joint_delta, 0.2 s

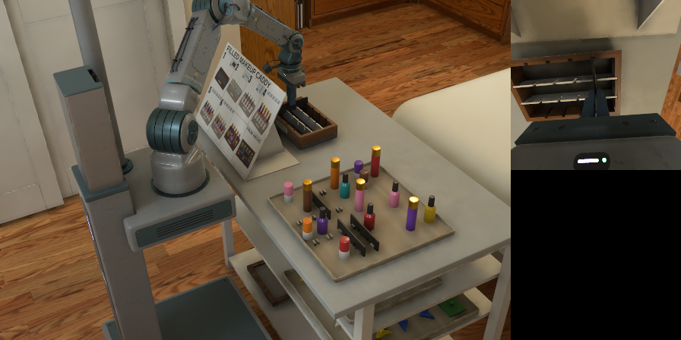R joints -46 51 -26 84 27 51 9, 574 319 81, 0 0 -100, -3 100 0, 3. Torso joints 487. Camera -311 -1344 1161, 33 74 -59, 90 -44 -5

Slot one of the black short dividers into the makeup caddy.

R506517509501506481496497
